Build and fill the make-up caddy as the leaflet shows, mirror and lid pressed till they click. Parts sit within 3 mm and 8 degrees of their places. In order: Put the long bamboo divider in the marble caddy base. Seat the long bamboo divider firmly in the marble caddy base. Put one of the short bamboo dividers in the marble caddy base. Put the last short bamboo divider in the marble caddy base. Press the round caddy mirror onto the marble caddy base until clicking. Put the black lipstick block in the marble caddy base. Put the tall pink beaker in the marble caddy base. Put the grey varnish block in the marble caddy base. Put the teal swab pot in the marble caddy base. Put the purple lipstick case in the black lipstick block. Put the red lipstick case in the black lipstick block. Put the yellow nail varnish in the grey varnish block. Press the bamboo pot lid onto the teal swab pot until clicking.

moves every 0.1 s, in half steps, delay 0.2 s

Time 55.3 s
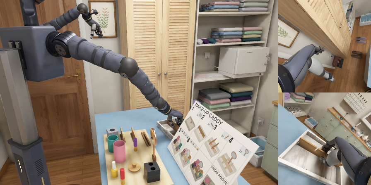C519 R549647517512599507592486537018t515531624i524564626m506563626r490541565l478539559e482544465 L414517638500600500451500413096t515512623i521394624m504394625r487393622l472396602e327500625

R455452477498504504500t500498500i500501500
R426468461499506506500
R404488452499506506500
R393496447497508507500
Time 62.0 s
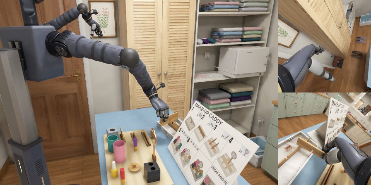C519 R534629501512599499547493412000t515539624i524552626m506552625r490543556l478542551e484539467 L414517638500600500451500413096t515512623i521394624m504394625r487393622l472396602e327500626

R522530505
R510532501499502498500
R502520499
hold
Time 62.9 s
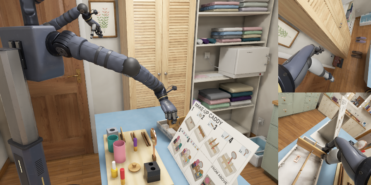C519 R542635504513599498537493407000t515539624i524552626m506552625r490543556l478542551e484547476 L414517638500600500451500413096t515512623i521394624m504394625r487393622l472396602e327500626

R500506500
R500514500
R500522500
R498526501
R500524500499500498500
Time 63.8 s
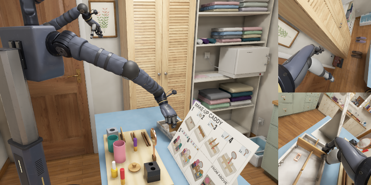C519 R542642504514599497537492407000t515539624i524552626m506552625r490543556l478542551e483551479 L414517638500600500451500413096t515512623i521394624m504394625r487393622l472396602e327500626

R501508502498500508500
R502514503496500509500
R504518502497500507500
R503520501499500506500
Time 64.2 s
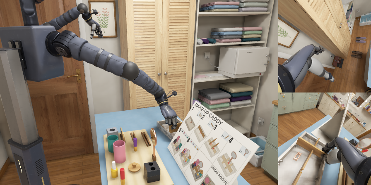C519 R542644504510599496537493408000t515539624i524552626m506552625r490543556l478542551e482553480 L414517638500600500451500413096t515512623i521394624m504394625r487393622l472396602e327500626

R503518501498500504500
R501512502
hold
hold
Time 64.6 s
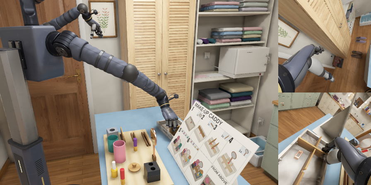C519 R543648504507600494538492408000t515539624i524552626m506552625r490543556l478542551e481557486 L414517638500600500451500413096t515512623i521394624m504394625r487393622l472396602e327500626

hold
Rt504526489i497486494m499488494
Rt500499500i500499500m500499500
Rt500499500i499502500m500501500
Rt499498500i498503500m498503500
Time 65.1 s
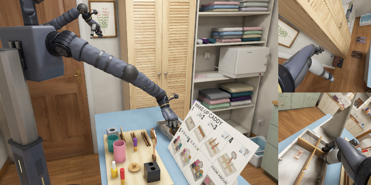C519 R543648504507600494538492408000t516539624i525552626m508552625r490543556l478542551e481557486 L414517638500600500451500413096t515512623i521394624m504394625r487393622l472396602e327500626

Rt499498499i500504499m500504499
R500500500t500493500i500509500m500509500r500499502l500499501
Rt500492500i500509500m500508500r500497503l500499504
Rt500496500i500506500r500498506l500499503
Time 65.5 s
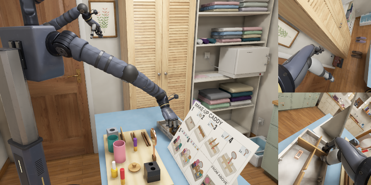C519 R543649504507600494538492408006t515535624i524556625m507556625r490543556l478542551e481557486 L414517638500600500451500413096t515512623i521394624m504394625r487393622l472396602e327500626

Rt500499500r500499504l501499505
Rr500500503l500500503
Rr500500502l500500503
Rr500500502l500500502
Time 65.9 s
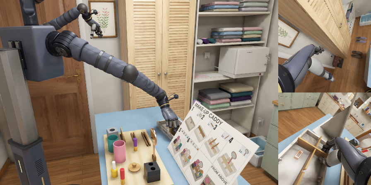C519 R543648504507600494538492408018t515530624i524563625m507563625r490540562l478540556e481557486 L414517638500600500451500413096t515512623i521394624m504394625r487393622l472396602e327500626

R500496500r500500502
R499478498r500500502
R494458499t500498500i500502500m500502500r500500502l501500501
R470450493501488502500r500500502
R441454485501474502500l500499501
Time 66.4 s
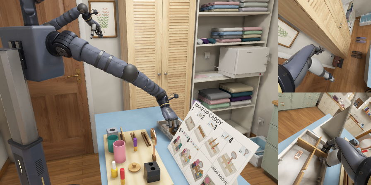C519 R543645504507600494538492408018t515530624i524563625m507563625r490540564l478540558e482554483 L414517638500600500451500413096t515512623i521394624m504394625r487393622l472396602e327500626

R410468476499462503500l500499501
R386486472500456504500
R386494472500452504500
R401496477500452504500
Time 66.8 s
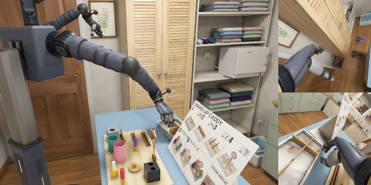C519 R528637500507600496557493418022t515528624i524565625m507565625r490540566l478539560e483540464 L414517638500600500451500413096t515512623i521394624m504394625r487393622l472396602e327500626

R412498480500448504500
R415498480499444506500
R411498478499442506500
R407496476500442504500
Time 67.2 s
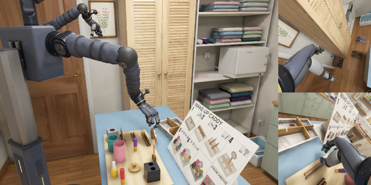C519 R507636495506600498584494445022t515528624i524565625m507565625r490540566l479539560e481530456 L414517638500600500451500413096t515512623i521394624m504394625r487393622l472396602e327500626

R402496476501442506500
R402496479501442506500
R406498479500444504500
R413500479499448503500
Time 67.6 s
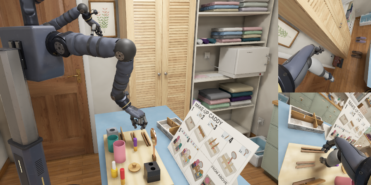C519 R486635490502600499599498486022t515528624i524565625m507565625r490540566l479539560e480523452 L414517637500600500451500413096t515512623i521394624m504394625r487393622l472396602e327500626

R437510485501462502500
R465522493501478502500
R486520497
R497508499501498502500
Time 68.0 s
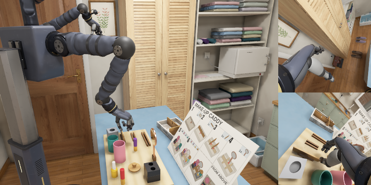C519 R470636486501600500598499520022t515528624i524565625m507565625r490540566l479539560e479524451 L414517638500600500451500413096t515512623i521394624m504394625r487393622l472396602e327500626

hold
hold
hold
hold
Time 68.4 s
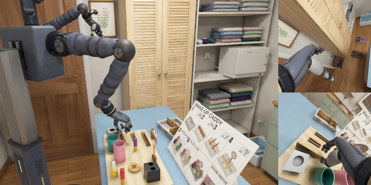C519 R469638486500600500598500522022t515528624i524565625m507565625r490540566l479539560e479525451 L414517638500600500451500413096t515512623i521394624m504394625r487393622l472396602e327500626

hold
R500514500
R500528500
R500534500
R500536500t500503500i500496500m500496500
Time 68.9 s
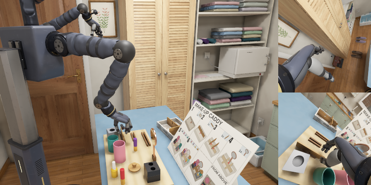C519 R469640486500600500598500522022t515528624i524565625m507565625r490540566l479539560e479526451 L414517638500600500451500413096t515512623i521394624m504394625r487393622l472396602e327500626

R500532500t500504500i500495500m500495500
R500524500t500504500i500495500m500495500
R500514500t500504500i500495500m500495500
R500504500t500503500i500495500m500495500
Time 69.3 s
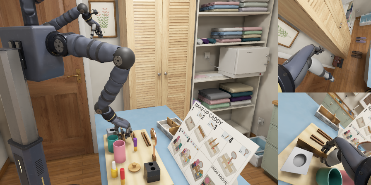C519 R469648486500600500598500522016t515531624i524562625m507562625r490540566l479539560e479533452 L414517638500600500451500413096t515512623i521394624m504394625r487393622l472396602e327500626

Rt500503500i500495500m500495500
Rt500503500i500494500m500495500
Rt500504500i500494500m500495500
Rm500495500
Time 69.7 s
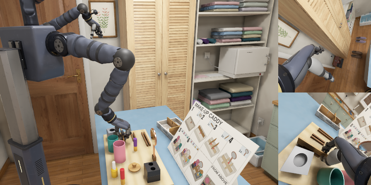C519 R469649486500600500598500522005t516535624i524555626m507555625r490540566l479539560e479534452 L414517638500600500451500413096t515512623i521394624m504394625r487393622l472396602e327500626

Rt500508498i498495498m499496498
Rt503527488i496487493m498488492r500501498l500501498
R500498500t506543474i494479488m498480486r500500497l501500497
R500484500t508546469i493476486m498478484
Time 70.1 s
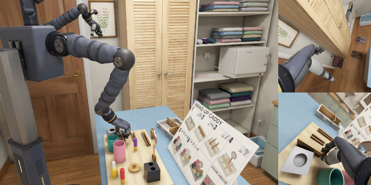C519 R470649486500600500598500522002t515536625i524552626m506553626r490540566l479539560e479534452 L414517638500600500451500413096t515512623i521394624m504394625r487393622l472396602e327500626

R497470499t508545470i493475486m499477485r500500497l501501497
R499464498t507544471r500500497l501500498
R497468499t507543471l500500498
R500482500r500500497l500500498
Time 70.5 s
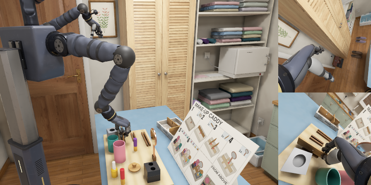C519 R469644486500600500598500522000t516539623i524552625m506552625r490540562l479540556e479530452 L414517638500600500451500413096t515512623i521394624m504394625r487393622l472396602e327500626

hold
Rr500501497l500501498
hold
hold
